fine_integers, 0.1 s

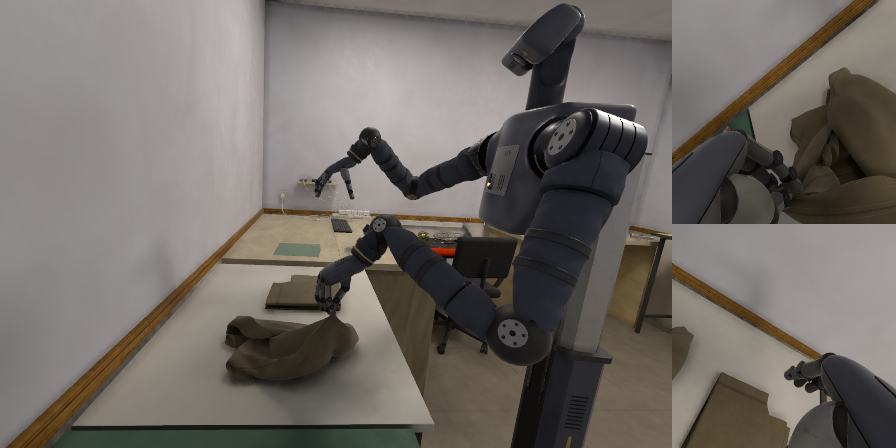R 546 -262 416, 0 0 -100, 100 0 0, 96, tips 15 -12 123, 21 106 124, 4 106 125, -13 107 122, -28 104 102. L 494 114 193, 1 -1 -100, -98 -18 -1, 0, tips 14 -50 120, 26 -53 125, 2 -55 126, -13 -48 122, -28 -50 109. Base. Camera 430 800 532, 10 -98 -20, -99 -11 6
54631,-26169,41599,-22202,-22220,9,9600,1492,-1201,12307,2112,10564,12425,394,10632,12533,-1256,10667,12163,-2816,10435,10223,49400,11361,19284,24089,-20145,154,0,1376,-4980,12040,2614,-5276,12505,208,-5545,12552,-1257,-4822,12171,-2797,-4983,10940,0,0,0

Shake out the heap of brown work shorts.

54612,-26213,41610,-22202,-22222,3,9600,1492,-1200,12307,2112,10562,12425,393,10631,12533,-1256,10666,12164,-2816,10434,10224,49058,11893,20124,24087,-20145,95,0,1939,-7227,10736,1936,-3593,11690,455,-4449,12007,-1256,-4857,12169,-2792,-5024,10940,-1,0,0
